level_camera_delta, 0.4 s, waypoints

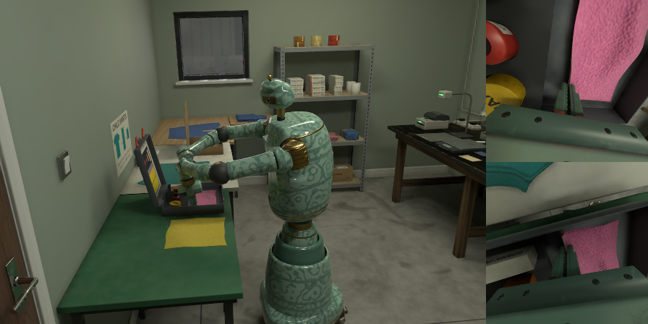R -279 781 1846, 18 98 2, 98 -18 9, 3. L -257 781 1655, 17 98 1, 98 -17 9, 3. Base. Camera 803, -1 32 95, 100 3 0

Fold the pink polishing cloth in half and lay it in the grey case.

R501499500500500501503 L499499500500500501502 B500500500
